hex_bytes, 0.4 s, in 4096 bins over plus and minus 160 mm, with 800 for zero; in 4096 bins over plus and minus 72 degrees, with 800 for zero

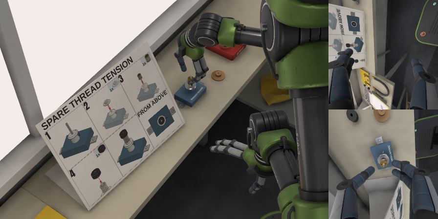R 55 1242 1203, 0 100 0, 69 0 -73, 38, tips 0 -28 145, 12 27 146, -12 27 147. L 157 1162 783, -43 82 38, 62 57 -54, 126, tips 0 75 145, 12 -74 147, -12 -74 147. Base. Camera 1349, -2 76 65, 100 2 0

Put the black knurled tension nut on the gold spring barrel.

96672A72C800800800B2D800800800800800800800800800800800800800800800000800800800800800800800800800800800800
